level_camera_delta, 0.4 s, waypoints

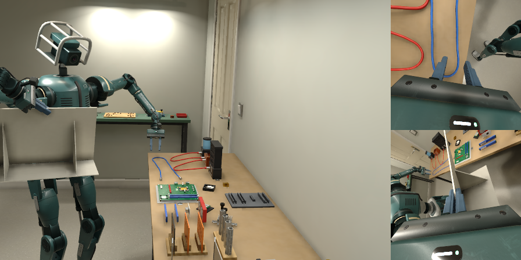R -544 274 1399, 54 61 59, 31 51 -81, 3. L -222 663 2298, 4 88 -46, -100 -1 -9, 40. Base. Camera 740, 1 23 97, 100 -5 0

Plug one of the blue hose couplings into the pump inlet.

R501499500500500500497 L593499368493474498500
